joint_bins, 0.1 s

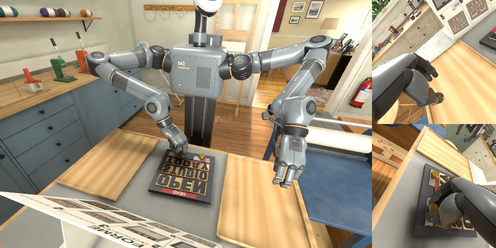R joints 78 57 -89 127 70 -43 18, 440 16 45, -3 -10 -99, 28 96 -11, 19, tips 17 29 123, 25 64 124, 6 65 124, -13 42 57. L joints 44 113 -64 130 64 -34 52, 513 388 113, 0 0 -100, -100 1 0, 39, tips 16 -18 124, 26 -74 125, 6 -75 125, -13 -40 66. Torso joints 657. Base. Camera 945 200 538, -80 -23 -55, -29 96 2

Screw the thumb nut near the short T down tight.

119 125 131 133 98 108 179 10 128 128 128 128 128 128 128 128 128 128 128 128 128 128 128 128 128 128 128 104 128 128 128 128 128 128 128 128 128 128 128 128 128 128 128 128
